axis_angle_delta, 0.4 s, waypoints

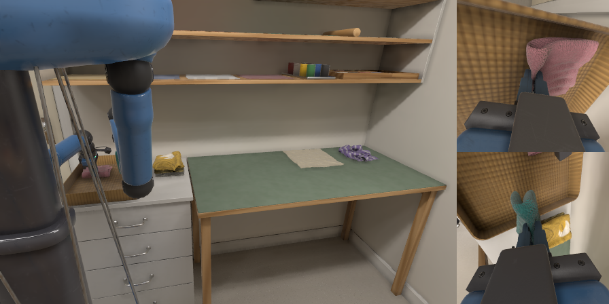R 523 -114 191, 50 0 -87, 87 -1 50, 9. L 654 81 35, 32 0 -95, 95 -2 32, 9. Base. Camera -647 -311 620, 91 -21 -36, -22 -98 2

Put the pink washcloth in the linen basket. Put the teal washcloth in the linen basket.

right position: 0.0 0.0 0.0; rotation: -0.45 -0.29 0.84 0.2; gripper: 0.5
left position: -0.5 -0.8 -0.5; rotation: 0.20 -0.98 0.03 1.1; gripper: 0.4
base: 0.0 0.0 0.0
